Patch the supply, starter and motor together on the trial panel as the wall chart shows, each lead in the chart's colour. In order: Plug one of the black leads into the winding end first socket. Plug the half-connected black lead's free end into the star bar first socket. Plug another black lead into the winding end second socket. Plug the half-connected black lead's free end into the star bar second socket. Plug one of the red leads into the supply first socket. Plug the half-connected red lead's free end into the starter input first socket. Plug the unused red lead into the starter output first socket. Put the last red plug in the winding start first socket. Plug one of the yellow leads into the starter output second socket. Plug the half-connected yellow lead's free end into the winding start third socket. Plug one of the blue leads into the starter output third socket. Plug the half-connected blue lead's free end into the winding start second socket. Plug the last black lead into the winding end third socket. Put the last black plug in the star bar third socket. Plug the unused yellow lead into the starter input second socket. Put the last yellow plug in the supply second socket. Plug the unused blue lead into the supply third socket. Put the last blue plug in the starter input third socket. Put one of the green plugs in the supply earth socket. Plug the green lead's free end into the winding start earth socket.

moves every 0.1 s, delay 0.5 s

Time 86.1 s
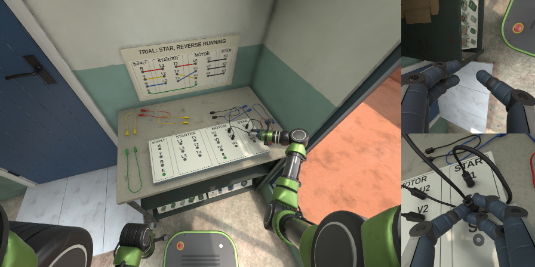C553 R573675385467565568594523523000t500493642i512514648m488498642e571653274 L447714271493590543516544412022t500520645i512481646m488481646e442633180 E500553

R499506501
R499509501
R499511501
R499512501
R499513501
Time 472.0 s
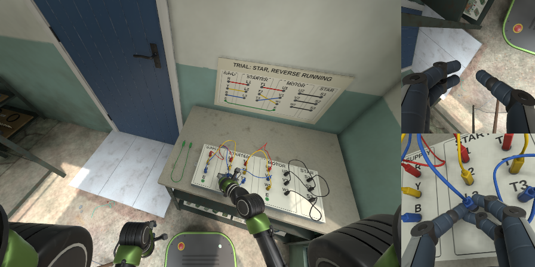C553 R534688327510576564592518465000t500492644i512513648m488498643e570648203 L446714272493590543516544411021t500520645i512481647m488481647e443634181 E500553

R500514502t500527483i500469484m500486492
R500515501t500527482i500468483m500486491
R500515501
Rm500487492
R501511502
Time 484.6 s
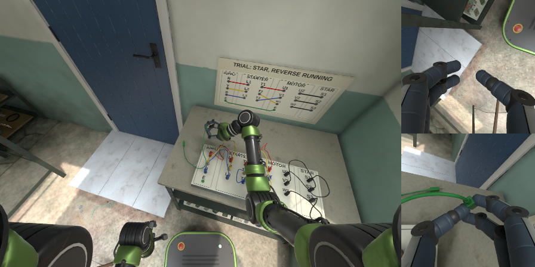C553 R511664381432546557533450580000t500494643i512514647m488497641e556650282 L446714272493590543516544411021t500520645i512481647m488481647e443634180 E500553

R490508410488515512500
R497509412484517512500t500522487i500466480
R506513422477521512500
R513519437471525512500
R514526464464524512500t500519490i500468482m500490494
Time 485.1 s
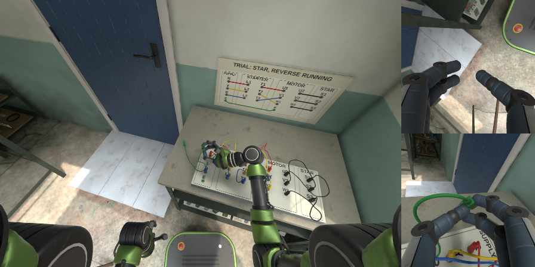C553 R506666350433531567558466574000t500494643i512514647m488497641e557658245 L446714272493590543516544411021t500520645i512481647m488481647e443634180 E500553

R510531489460521511500t500516493i500470484m500492496
R502530507459514508500t500513494i500473485m500495497
R495526514462508505500t500508497i500477488m500498499
R492519513468503502500t500507498i500479490m500501500
R492513509475501499500
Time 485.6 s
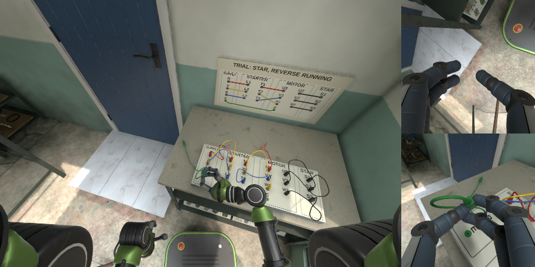C552 R507671321447540574580495560000t500494643i512514647m488496641e562651207 L446714272493590543516544412021t500520645i512481647m488481647e443634181 E500553

R495508505484500499500t500509497i500480491
hold
hold
hold
hold
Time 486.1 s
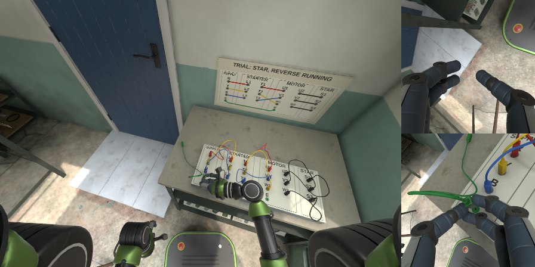C553 R507681321453569555587527541000t500491645i512513647m488498642e562652211 L446714272493590543516544411021t500520645i512481647m488481647e443634181 E500553

hold
R500499500500500499500
R499500500499500499500
R498505500496500498500
R498510501494500497500
R498512501494500497500
R499511500
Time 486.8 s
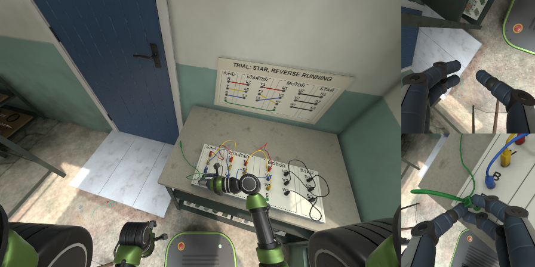C553 R506683322453575547587530538000t500491645i512513647m488498642e561655218 L446714272493590543516544411021t500520645i512481647m488481647e443634181 E500553

R499509500
R500508500
R500508500
R500507500
R500506500
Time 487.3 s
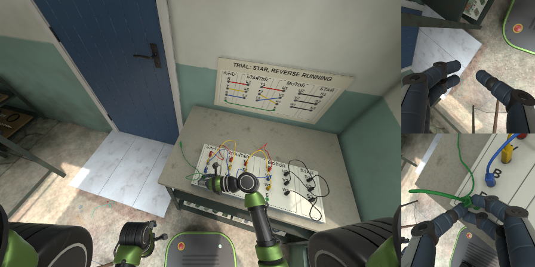C553 R505685322455578544588530537000t500491645i512513647m488498642e561655220 L446714272493590543516544411021t500520645i512481647m488481647e443634181 E500553

Rt500514493i500479489m500496498
Rt500517491i500477488m500494497
Rt500520489i500474486m500492495
Rt500522488i500472484m500490494
Rt500524486i500469482m500488493
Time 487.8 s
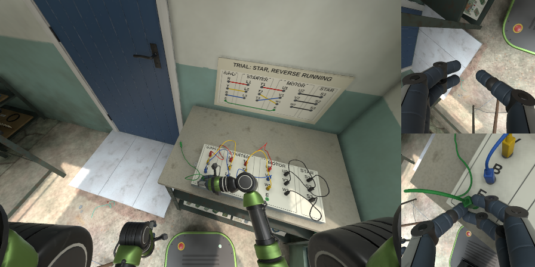C553 R505688322456579543588530536000t500491645i512513646m488498642e561655221 L446714272493590543516544411021t500520645i512481647m488481647e443634181 E500553

Rt500525484i500468481m500488492
R500504500t500526485m500488493
R499506501t500525485
R499509501
R498511502
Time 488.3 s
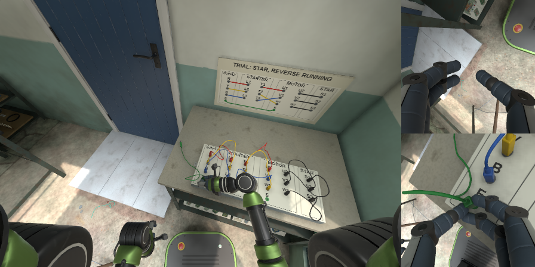C553 R505689322456579543588530536000t500492644i512513646m488497641e561655220 L446714272493590543516544411021t500520645i512481647m488481647e443634181 E500553

R498512502
R498513502
R499514501t500529481i500472487
R499512502
hold
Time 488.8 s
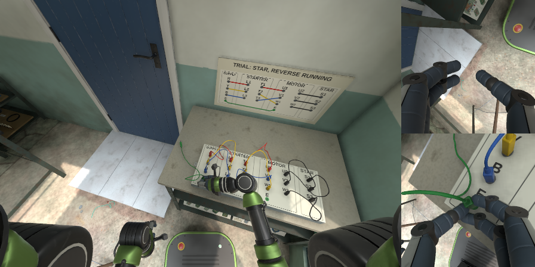C553 R505690322456579543588530537000t500493644i512513646m488495641e561655221 L446714272493590543516544412021t500520645i512481647m488481647e443634181 E500553

hold
hold
R500507500t500521488i500478491m500492495
R501503499t500508497i500492498m500497499
R501502499t500499500i500501500m500501500
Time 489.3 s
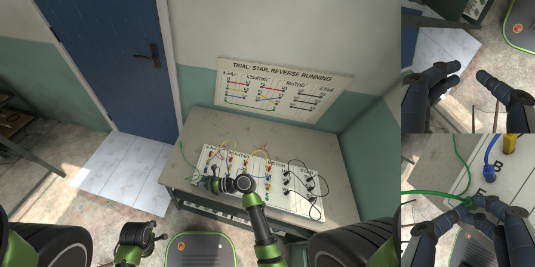C552 R505691323456578544588530537000t500493643i512513646m488495641e561655221 L446714273493590543516544412021t500520645i512481647m488481647e443634181 E500553

Rt500498500i500502500m500502500
Rt500498500i500503500m500503500
Rt500497499i500503499m500505500
R500498500t500493501i500507500m500517504
R501496500t500492501m500519505
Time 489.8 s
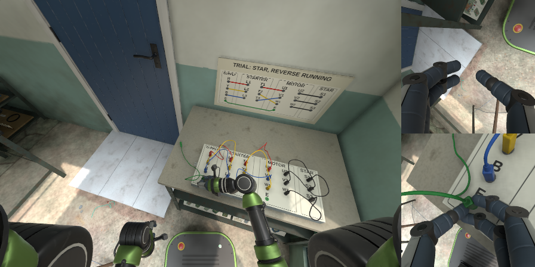C552 R505691323456578544588529537000t500492644i512514647m488495641e561655221 L446714272493590543516544412021t500520645i512481647m488481647e443634181 E500553

R501493500t500493502i500503501m500517505
R502491499t500495501i500498500
R503486497m500505502
R506482493501500500500t500497501i500499500m500504501
R512479483509502498500t500498500
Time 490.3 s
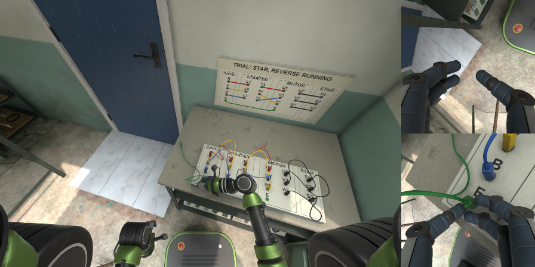C553 R505692322456579542588530536008t500486644i512519646m488505642e561655220 L446714272493590543516544411021t500520645i512481647m488481647e443634181 E500553

R518477476519503496500
R521471482530500492500
R521465499537496488500
R515463527538490485500
R509467551534486483500
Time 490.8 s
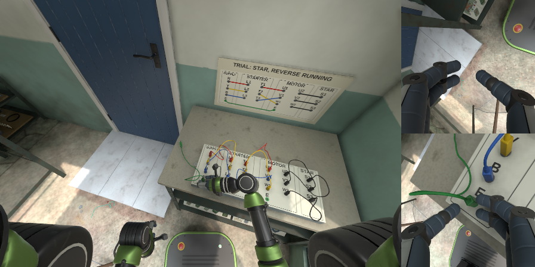C553 R506687321456579543588529537022t500480646i512520647m488518647e561655219 L446714272493590543516544411021t500520645i512481647m488481647e443634181 E500553

R507471570528484483500
R509476578521484484500
R514477581516486484500
R521478580513488485500
R529478577511489485500
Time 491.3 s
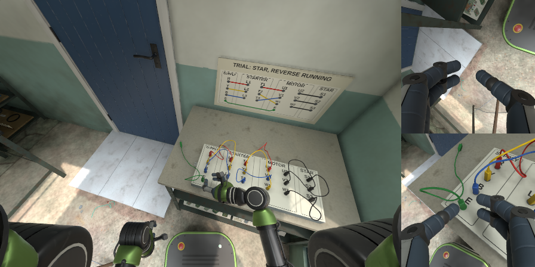C552 R513675321462561570588502547024t500479645i512520647m488520647e563649205 L446714273493590543516544412021t500520645i512481647m488481647e443634181 E500553

R536478573509490485500
R544478569508492485500
R551479564507493485500
R559481558507494484500
R565485552506494483500
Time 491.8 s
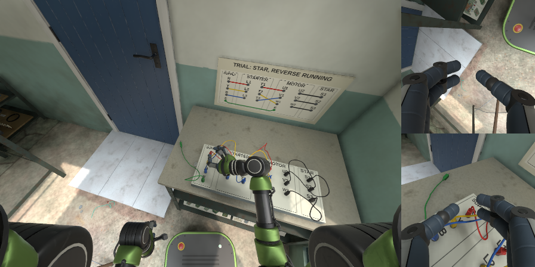C553 R518666350459549577575470559024t500479645i512520647m488520647e558658232 L446714272493590543516544411021t500520645i512481647m488481647e443634180 E500553

R570493544507493479500
R571503535508492475500
R559516523509489468500
R542527513510487463500
R522529508512485458500
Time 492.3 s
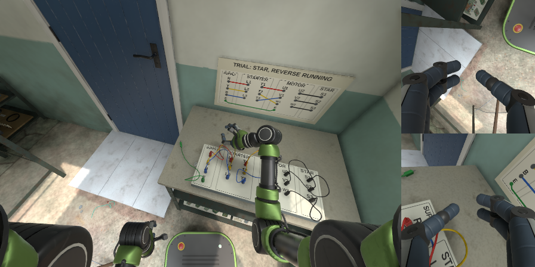C553 R536658375460549577560450563024t500479645i512520647m488520647e559657262 L446714272493590543516544411021t500520645i512481647m488481647e443634180 E500553

R508524509513484456500
R503512515512484455500
R506501523511484455500
R517491534507484455500
R528486541503484454500
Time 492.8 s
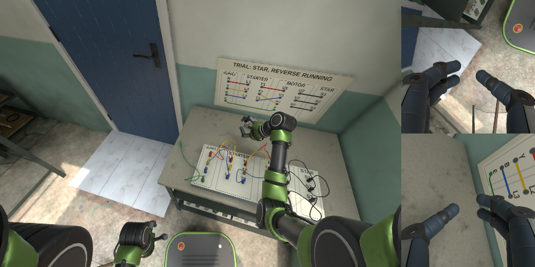C553 R559662387468553579528426561024t500479645i512520647m488520647e564652276 L446714272493590543516544411021t500520645i512481647m488481647e443634180 E500553

R535483543497484454500
R536485540492485456500
R529487531488486460500
R519491522487488465500
R509494514488490472500
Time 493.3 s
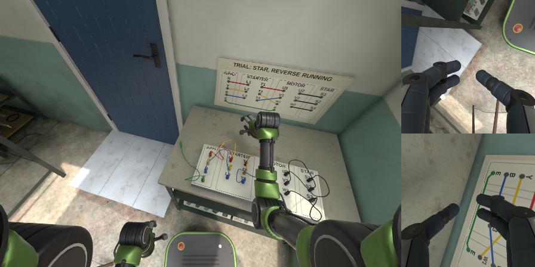C553 R564665396483556581469419549024t500479645i512520647m488520647e560652278 L446714272493590543516544411021t500520645i512481647m488481647e443634180 E500553

R502496508490493479500
R499498504494496487500
R499498501497498493500
R499499500
hold
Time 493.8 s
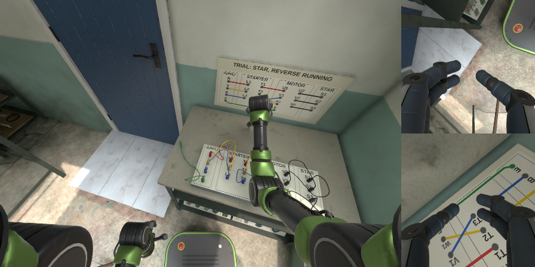C553 R575661409501569572424454546024t500479645i512520647m488520647e559644294 L446714272493590543516544411021t500520645i512481647m488481647e443634180 E500553

hold
hold
hold
hold
R499499499
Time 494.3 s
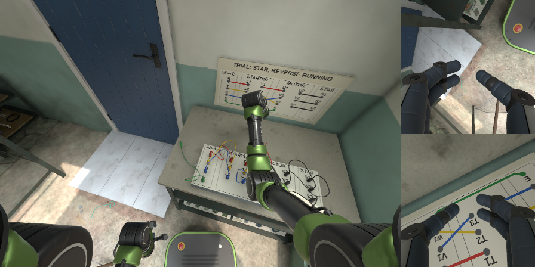C553 R576661410508574567416469544024t500479645i512520647m488520647e557641298 L446714272493590543516544411021t500520645i512481647m488481647e443634180 E500553

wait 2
B498503502
B492509508
B483518518
B473527527
R496495496500500499500 B465536535
R496496496 B459542541
B455545545
B453547547
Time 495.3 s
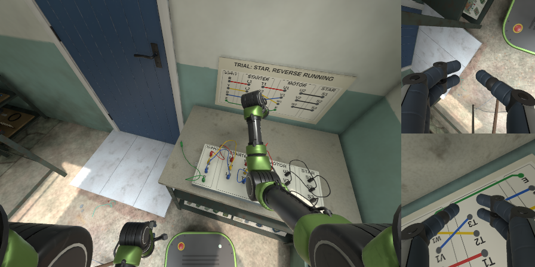C553 R575661410508574567416469544024t500479645i512520647m488520647e555641298 L446714271493590543516543411021t500520645i512481647m488481647e442634179 E500553

B453546547
B456544545
B460540541
B467534535
B475526527
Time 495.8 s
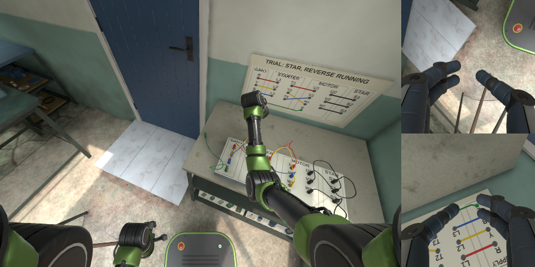C553 R575660410508574567416470544024t500479645i512520647m488520647e557641298 L446714271493590543516544411021t500520645i512481647m488481647e444633180 E500553

B484517517
hold
hold
hold
hold
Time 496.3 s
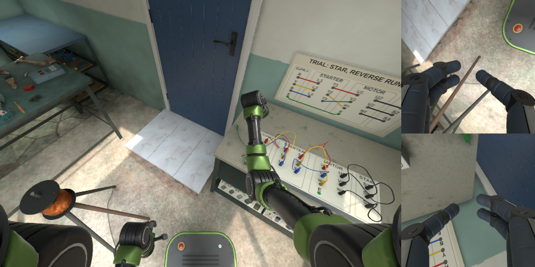C552 R576660411509574567416470544024t500479645i512520647m488520647e558641300 L447714272494590543516544412021t500520645i512481647m488481647e445634181 E500553

hold
hold
hold
hold
hold
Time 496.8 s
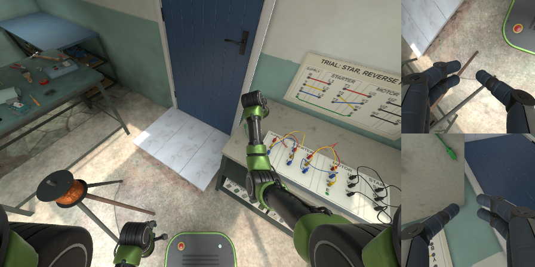C553 R575661410508574567416470544024t500479645i512520647m488520647e556641299 L446714272493590543516544411021t500520645i512481647m488481647e443634180 E500553

hold
hold
hold
R499510498
R499524498
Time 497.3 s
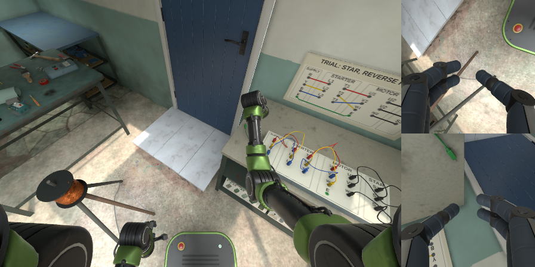C553 R575661410508574567416470544024t500479645i512520647m488520647e557641299 L446714272493590543516544411021t500520645i512481647m488481647e444634180 E500553

R499542498
R499555499
R499561501
R499561503
R500551504
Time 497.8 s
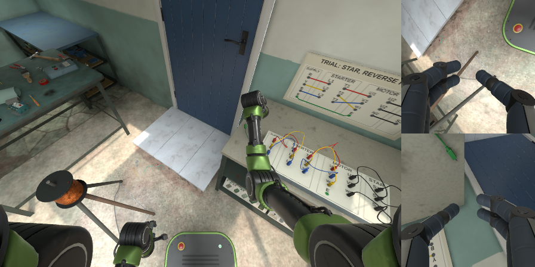C553 R575661410508574567416470544024t500479645i512520647m488520647e556641299 L446714272493590543516544411021t500520645i512481647m488481647e443634180 E500553

R500541504
R500525503501499501500
hold
R500504500
R500501499500500500500
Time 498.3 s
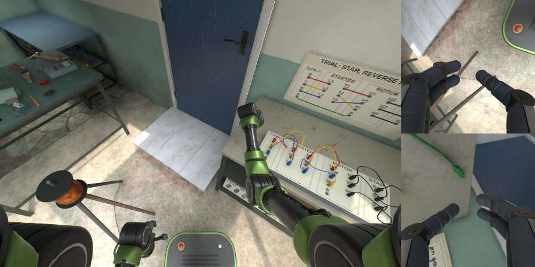C553 R575683411508574567416470544024t500479645i512520647m488520647e556643296 L446714272493590543516544411021t500520645i512481647m488481647e443634180 E500553

hold
hold
R501505505
R503512510
R504518514500501499500
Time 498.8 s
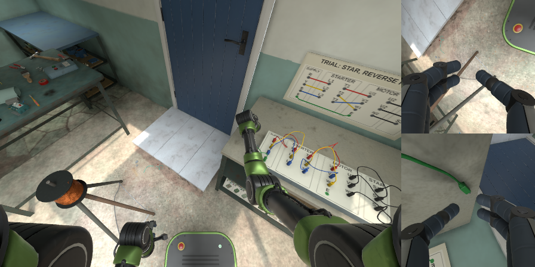C553 R575691412507574567416469543024t500479645i512520647m488520647e556643296 L446714272493590543516544411021t500520645i512481647m488481647e443634180 E500553

R505520515
R504520513
R503519511
R501517507
R500513505
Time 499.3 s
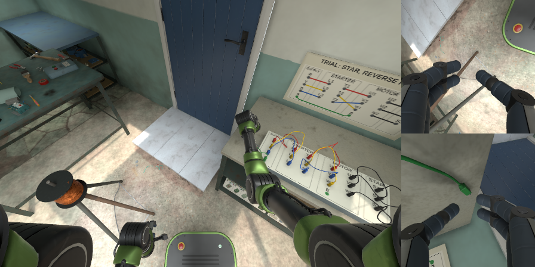C553 R575693413508574567416469544024t500479645i512520647m488520647e556642297 L446714272493590543516544411021t500520645i512481647m488481647e443634180 E500553

R500509502
hold
Rt500499501
R500503499500500500500t500502501i500495500m500495500
Rt500503501i500494500
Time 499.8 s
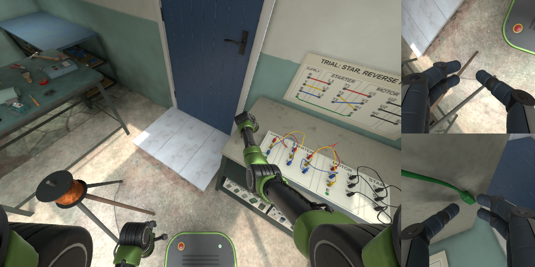C553 R577700419509574567416470544024t500479645i512520647m488520647e557636304 L446714272493590543516544411021t500520645i512481647m488481647e443634180 E500553

Rt500503501m500494500
R499503499t500503501i500494500m500494500
R499503499t500503501i500494500m500494500
Rt500504501i500494500m500494500
Rt500504501i500497500m500494500
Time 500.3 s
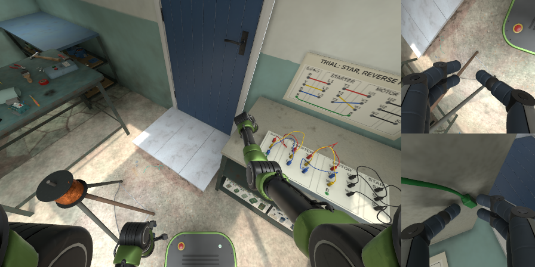C553 R577702420509573567416470545021t500481645i512520647m488519647e557635307 L446714272493590543516544411021t500520645i512481647m488481647e443634181 E500553

Rt500499500i500499499m500494500
Rt500506498i500492497m500495498
Rt500518491i500482492m500487493
Rt500529482i500473486m500480487
Rt500531479i500471484m500479487
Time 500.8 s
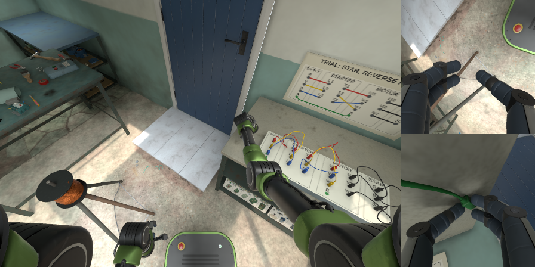C553 R577702420510573567416470545007t500487645i512512648m488511647e557635306 L446714272493590543516544411021t500520645i512481647m488481647e443634181 E500553

Rt500527482i500470484m500485491
R499502499t500525485i500468483
Rt500524486
Ri500467482
R499503499
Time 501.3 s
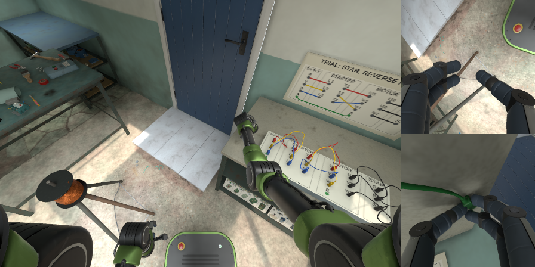C553 R577702420509573567416470544000t500491644i512512647m488499642e557635306 L446714272493590543516544411021t500520645i512481647m488481647e443634180 E500553

hold
hold
hold
R498493493499498503500
R497482487498497506500
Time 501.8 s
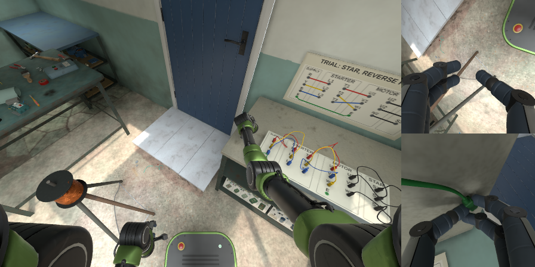C553 R577702420509573567416470544000t500493642i512513647m488496641e557635306 L446714272493590543516544411021t500520645i512481647m488481647e443634180 E500553

R496466476498494512500
R495453466498491516500t500519490i500470485m500492496
R493444454500487521500t500518491i500471485
R491440446502483523500t500521488i500469483m500490494
R492441439504481525500t500524486i500467481m500487492
R493444433506479525500
R497451427506480526500
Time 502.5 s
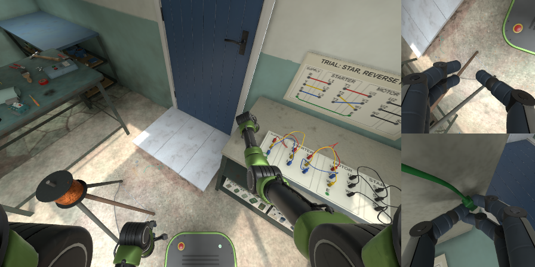C553 R576699416504575566416466543000t500493642i512513648m488496641e558639301 L446714272493590543516543411021t500520645i512481647m488481647e443634180 E500553

R500457423506481526500
R504464419505483526500
R508471416505485527500
R513478415504488529500
R518483415504490531500
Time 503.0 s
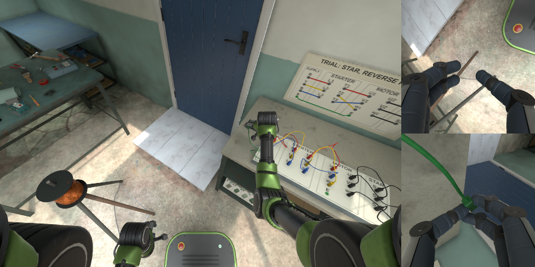C553 R573678398470570565423442526000t500493643i512513648m488496641e563650283 L446714272493590543516544411021t500520645i512481647m488481647e443634180 E500553

R526487417505495535500i500466480
R534490420507500538500
R545494427509507541500
R553497436509514542500
R561499447508521542500
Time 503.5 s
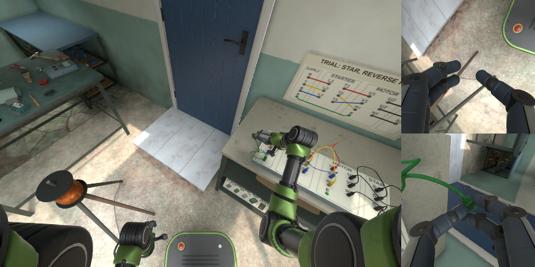C553 R574664368436549559444418508000t500493643i512513648m488496641e566656264 L446714272493590543516544411021t500520645i512481647m488481647e443634180 E500553

R565501456505526541500
R566503464501529540500
R565505469497530540500t500523487i500466479
R562506474493529540500
R559507477490528540500
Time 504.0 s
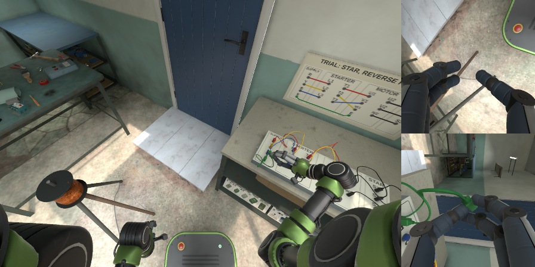C553 R587660339423508563489401500000t500493643i512513648m488496641e563658250 L446714272493590543516544411021t500520645i512481647m488481647e443634181 E500553

R555509479486526540500
R551510481484524540500t500521489i500467481m500490494
R546512483482523541500t500518491i500469482m500492495
R541513485481521541500t500512495i500473486m500496498
R537515486481520541500t500507498i500478489m500501500
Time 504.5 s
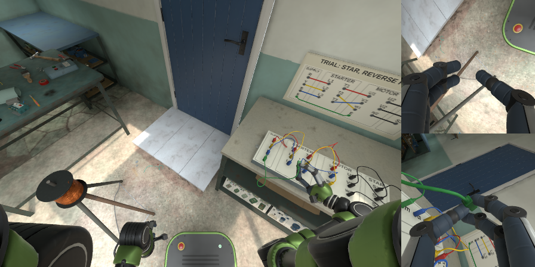C553 R612660325457474586540409493000t500493643i512513647m488496641e562658247 L446714272493590543516544411021t500520645i512481647m488481647e443634181 E500553

R533517487480519541500t500507498
R530518487480519541500
R527520488479519541500
R523520488479519541500
R520521488479519541500t500510496i500480491m500499500
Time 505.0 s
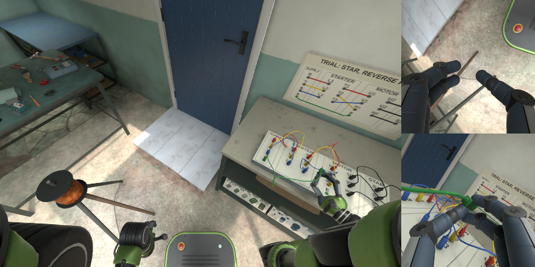C553 R633664319500483599579439490000t500492643i512512647m488496641e563658246 L446714272493590543516544411021t500520645i512481647m488481647e443634181 E500553

R517521488479519541500
R514520488480520541500
R511518490482519538500
R508515492484517533500
R505511494487513527500
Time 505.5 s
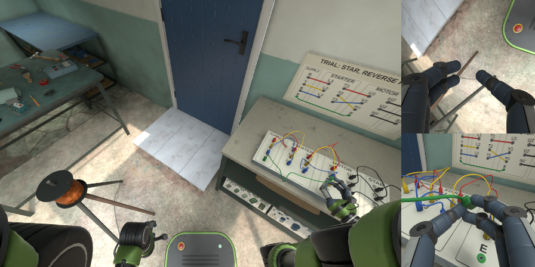C553 R646673313526521594596488476000t500490645i512511647m488498642e563658245 L446714272493590543516544411021t500520645i512481647m488481647e443634181 E500553

R502508495490510520500
R500505497494507513500
R500502498
hold
hold
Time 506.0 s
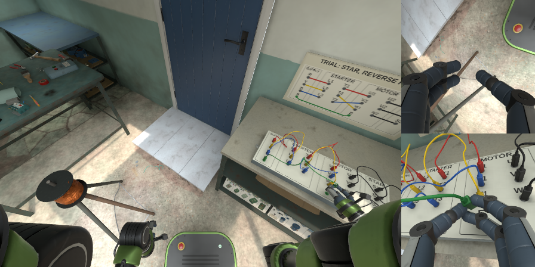C553 R651681309528554579585523454000t500490645i512511647m488498642e565658246 L446714272493590543516544411021t500520645i512481647m488481647e443634181 E500553

hold
hold
hold
hold
hold
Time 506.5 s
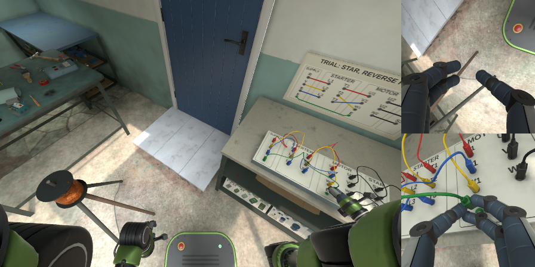C553 R652683308524566571575534443000t500490645i512511647m488498642e567658246 L446714272493590543516544411021t500520645i512481647m488481647e443634181 E500553

hold
hold
R498502499499500501500
R497505498498499501500
R496508496498499502500
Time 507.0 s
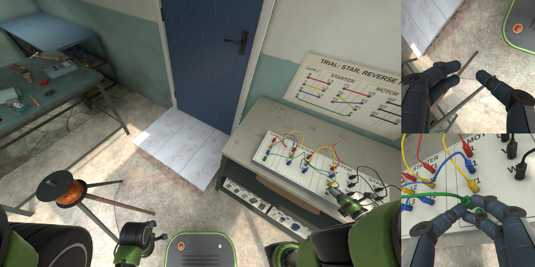C553 R652683308524566571575534443000t500490645i512511647m488498642e567658246 L446714272493590543516544411021t500520645i512481647m488481647e443634181 E500553

R496509496498499502500
R497508497498500502500
R498507498
R499507499
R499507500
R500507500
